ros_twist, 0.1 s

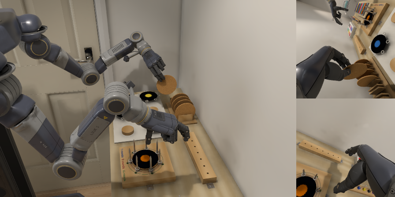R 540 -237 199, 15 15 -98, 99 -11 13, 96, tips 15 -12 123, 23 106 124, 6 107 125, -10 40 66, -21 39 59. L 615 215 195, 55 -27 -79, 10 96 -26, 1, tips 15 -39 125, 24 -55 125, 6 -55 125, -10 -43 56, -22 -42 51. Base. Camera 402 -830 704, 12 86 -50, 99 -15 -3

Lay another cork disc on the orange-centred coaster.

right_twist: {linear: {x: 0.002, y: 0.228, z: 0.039}, angular: {x: 0.43, y: 0.12, z: 0.33}}
right_gripper: {position: 0.096}
right_thumb: {thumb_x: 0.000, thumb_y: 0.000, thumb_z: 0.000}
right_index: {index_x: 0.000, index_y: 0.000, index_z: 0.000}
right_middle: {middle_x: 0.000, middle_y: 0.000, middle_z: 0.000}
right_ring: {ring_x: 0.000, ring_y: 0.000, ring_z: 0.000}
right_little: {little_x: 0.000, little_y: 0.000, little_z: 0.000}
left_twist: {linear: {x: -0.073, y: -0.081, z: 0.006}, angular: {x: -0.66, y: 0.15, z: -0.01}}
left_gripper: {position: 0.000}
left_thumb: {thumb_x: 0.000, thumb_y: 0.000, thumb_z: 0.000}
left_index: {index_x: 0.000, index_y: 0.000, index_z: 0.000}
left_middle: {middle_x: 0.000, middle_y: 0.000, middle_z: 0.000}
left_ring: {ring_x: 0.000, ring_y: 0.000, ring_z: 0.000}
left_little: {little_x: 0.000, little_y: 0.000, little_z: 0.000}
cmd_vel: {linear: {x: 0.000, y: 0.000}, angular: {z: 0.00}}
